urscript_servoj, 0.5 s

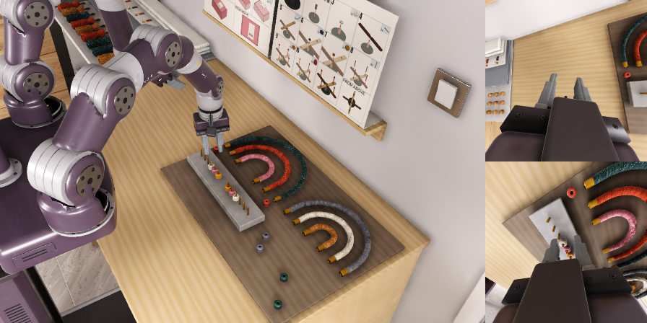R joints -31 54 19 70 0 37 -44, 478 64 96, 1 1 -100, 96 -27 1, 31. L joints 15 19 34 117 0 -34 -34, 483 300 203, 67 18 -72, -18 -90 -39, 36. Torso joints 762. Base. Camera 36 -864 973, 37 64 -67, 86 -50 0
servoj([-0.5426, 0.9367, 0.3312, 1.2166, 0.0065, 0.6394, -0.7646]) # right
rq_move(171) # right
servoj([0.2556, 0.3315, 0.5871, 2.0504, 0.0010, -0.6000, -0.6006]) # left
rq_move(158) # left
set_torso([0.762])
set_base([0.000, 0.000, 0.0000])

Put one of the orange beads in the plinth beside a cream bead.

servoj([-0.5714, 1.0884, 0.2516, 1.0365, 0.0019, 0.7247, -0.3432]) # right
servoj([0.2558, 0.3311, 0.5873, 2.0509, 0.0000, -0.6006, -0.5996]) # left
